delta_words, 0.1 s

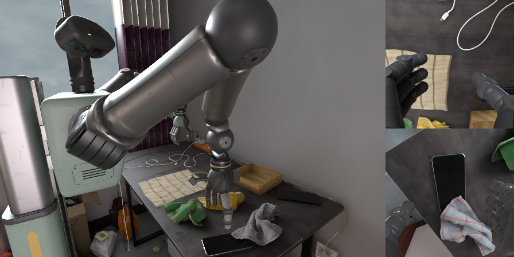R 70 403 566, 0 100 0, -19 0 98, 99, tips 0 -59 145, 23 58 147, 0 58 147, -23 58 147. L -74 350 1175, 0 100 0, 86 0 52, 60, tips 0 39 145, 23 -38 147, 0 -38 147, -23 -38 147. Base. Camera 1255, -1 23 97, 100 4 0

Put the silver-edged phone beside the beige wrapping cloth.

R right 1 down 14 tipaway 0 close 2t500502500i500499500m500499500r500499500 L right 0 tipaway 0 open 1t500500500i500500499m500500499r500500499 B500500500
